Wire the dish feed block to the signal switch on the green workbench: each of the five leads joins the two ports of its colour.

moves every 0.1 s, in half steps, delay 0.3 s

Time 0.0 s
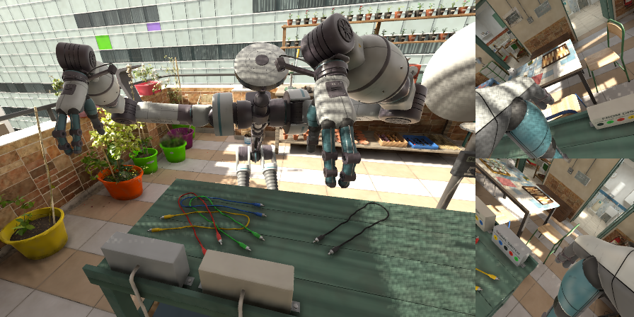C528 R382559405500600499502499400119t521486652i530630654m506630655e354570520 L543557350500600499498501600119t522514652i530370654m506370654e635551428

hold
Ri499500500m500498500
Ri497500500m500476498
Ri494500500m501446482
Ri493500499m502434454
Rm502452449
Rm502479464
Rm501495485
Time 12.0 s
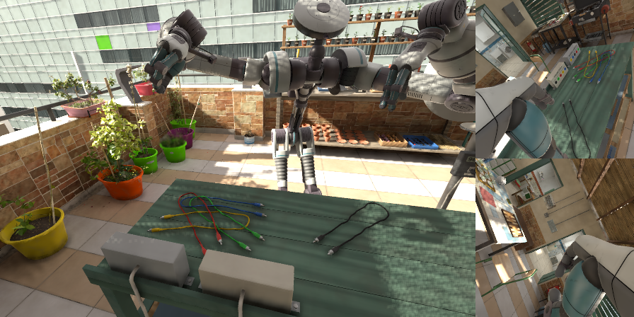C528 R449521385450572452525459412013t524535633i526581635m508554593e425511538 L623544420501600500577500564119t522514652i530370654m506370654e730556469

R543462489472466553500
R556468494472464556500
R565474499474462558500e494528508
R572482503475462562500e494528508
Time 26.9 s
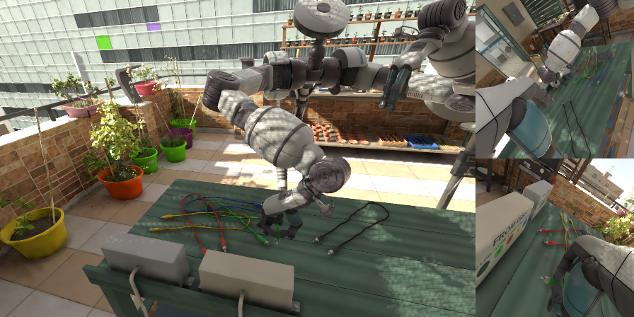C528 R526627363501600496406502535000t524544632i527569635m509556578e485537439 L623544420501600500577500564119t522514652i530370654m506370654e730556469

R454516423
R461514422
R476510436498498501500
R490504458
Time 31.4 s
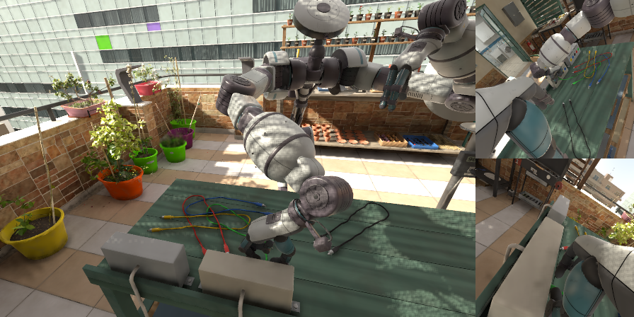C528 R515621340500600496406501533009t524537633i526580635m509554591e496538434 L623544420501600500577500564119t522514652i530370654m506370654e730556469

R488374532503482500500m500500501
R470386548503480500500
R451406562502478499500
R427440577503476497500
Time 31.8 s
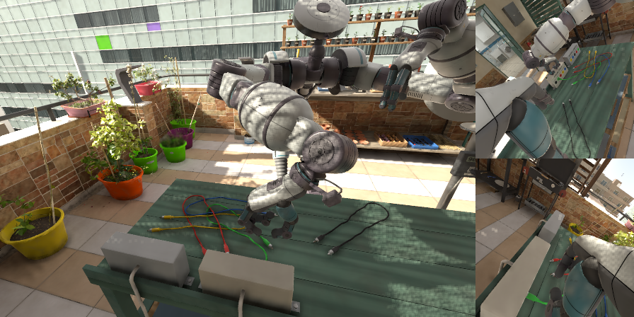C528 R515597345500600496403501522009t524537633i526580635m509554592e487523439 L623544420500600500577500564119t522514652i530370654m506370654e730556469

R412476585504474499500
R412526585504474499500
R423562576503476500500
R441596560503478500500e428532563
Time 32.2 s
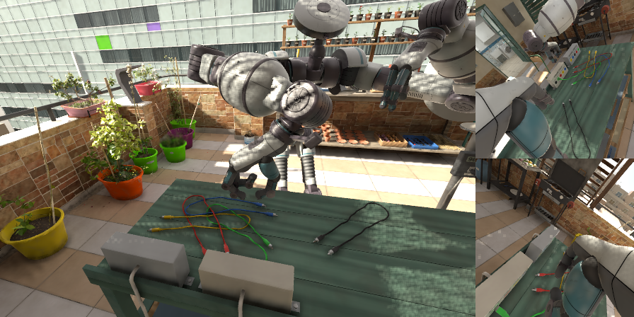C528 R502584359501600497400501506009t524537633i526580635m509554593e466516454 L623544420500600500577500564119t522514652i530370654m506370654e730556469

R458612543503478500500
R474622528503480500500
R483620517502484499500
R491602511500488500500
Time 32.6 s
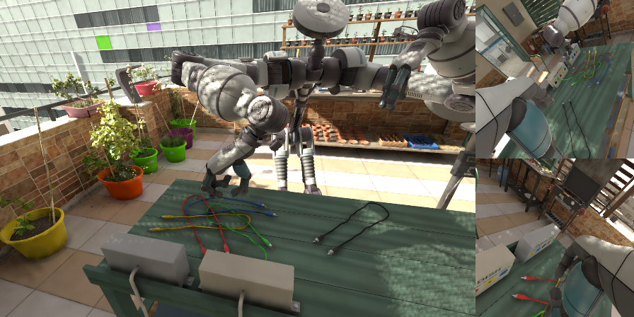C528 R489600372501600499401501489009t524537633i526580635m509554593e451522468 L623544420500600500577500564119t522514652i530370654m506370654e730556469

R491582508500492500500e496526501
R497556505e500516497
R498534504499498498500e498506501
R500516503e498504501
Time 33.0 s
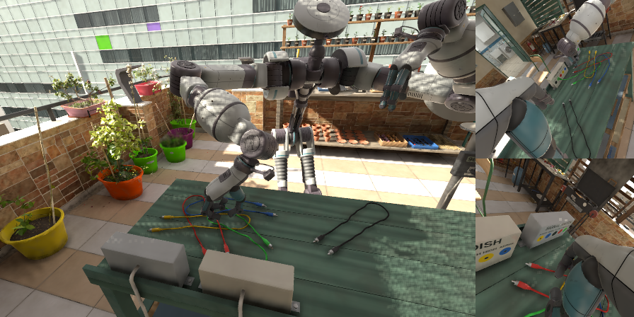C528 R486621375501600500402501480009t524537633i526580635m509554593e449530469 L623544420501600500577500564119t522514652i530370654m506370654e730556469

hold
hold
R500498497
hold
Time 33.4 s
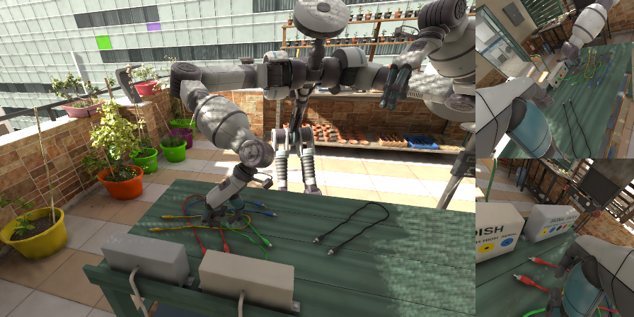C528 R486626375501600499402501479009t524537633i526580635m509554593e449531469 L623544420501600500577500564119t522514652i530370654m506370654e730556469

R501506492
R501516477500496500500
R503532458500492500500
R504552441501488502500
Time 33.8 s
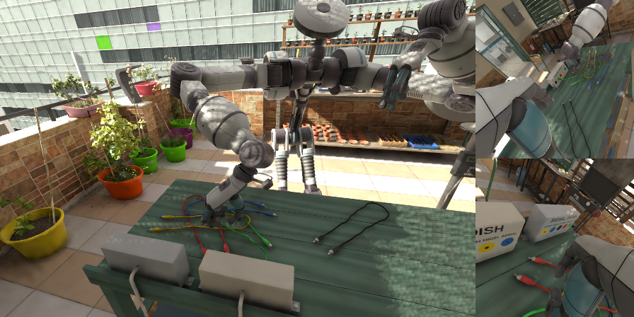C528 R486626375501600499402501479009t524537633i526580635m509554593e449531469 L623544420501600500577500564119t522514652i530370654m506370654e730556469

R505560445498490501500
R502558466498492501500
R499540487
R499524498
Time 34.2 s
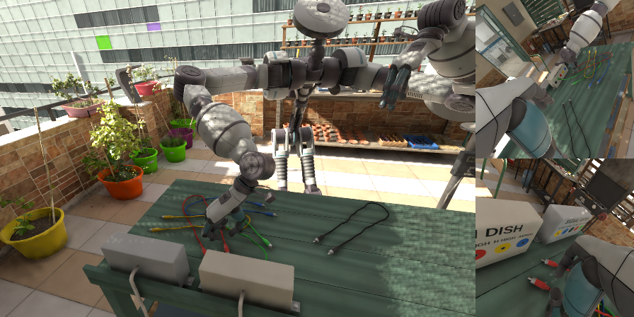C528 R487634366501600500404501473009t524537633i526580635m509554593e453534464 L623544420501600500577500564119t522514652i530370654m506370654e730556469

R498510501
hold
hold
R502502499t501501500i500499500
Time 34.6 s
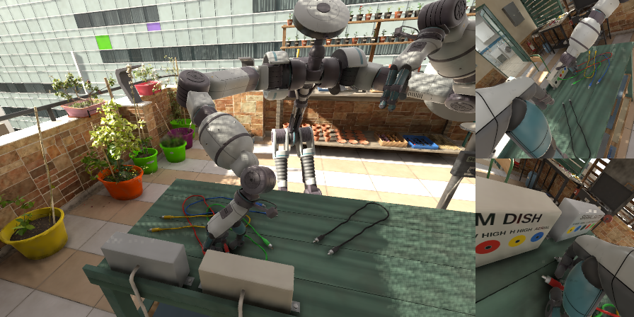C528 R487641363501600500404501471009t524537633i526580635m509554593e457538460 L623544420501600500577500564119t522514652i530370654m506370654e730556469

R500504500t500504500i500495500
hold
Ri500496501
Rt500502501i500496501
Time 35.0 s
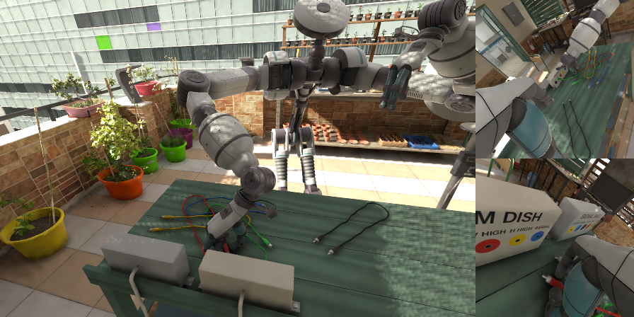C528 R487641363501600499404500471007t524538633i526578635m509554593e457538460 L623544420501600500577500564119t522514652i530370654m506370654e730556469

Rt500502501i500496501
Rt501503500i501495500
Rt501500500i500498500
Rt501508496i501493496m500500498
